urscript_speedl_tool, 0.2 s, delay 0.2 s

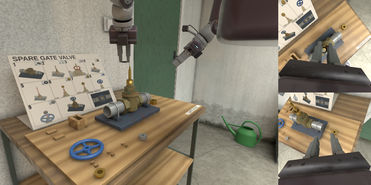R 170 63 756, -70 71 10, 13 -1 99, 35. L -58 37 656, -1 87 49, 100 0 1, 19. Base. Camera 297, 0 26 96, 100 -2 0

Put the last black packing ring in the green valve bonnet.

speedl(in_tool([0.000, 0.001, 0.001, 0.00, 0.00, 0.00]), a=5) # right
rq_move(161) # right
speedl(in_tool([0.000, 0.007, 0.009, 0.00, 0.00, 0.00]), a=5) # left
rq_move(220) # left
set_base([0.000, 0.000, 0.00])
